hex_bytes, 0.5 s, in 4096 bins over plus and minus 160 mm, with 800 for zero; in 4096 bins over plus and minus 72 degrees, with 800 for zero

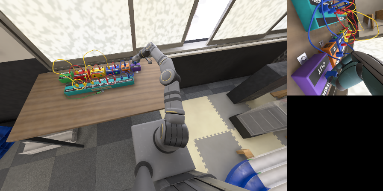R -72 560 692, -14 88 46, -98 -4 -21, 2, tips 12 29 103, 13 51 105, 6 38 53. Base. Camera 625, 0 85 53, 100 0 0

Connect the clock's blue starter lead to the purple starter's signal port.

80B7FA8257F97F5800FFF7E28028027FD7F97F4800800800800800800
